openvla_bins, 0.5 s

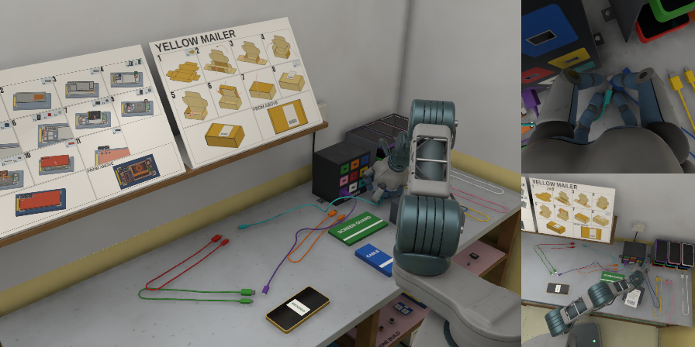R 377 55 1644, -15 51 85, 86 50 -15, 32, tips 0 -26 158, 25 0 157, 0 26 157, -26 0 157. Base. Camera 854, -1 -88 -47

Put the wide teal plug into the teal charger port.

128 129 128 128 128 128 35 128 128 128 128 128 128 128 119 129 136 128 129 128 128 128
